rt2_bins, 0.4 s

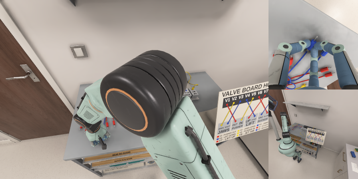R 300 360 874, 1 1 -100, 0 100 1, 6, tips 0 -15 146, 6 7 143, -6 7 143. Base. Camera 52 202 1523, 67 -7 -74, -10 -99 0

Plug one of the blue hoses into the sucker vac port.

0 130 128 140 128 128 124 255 128 128 128 128 128 128 128 128 128 128 128 128
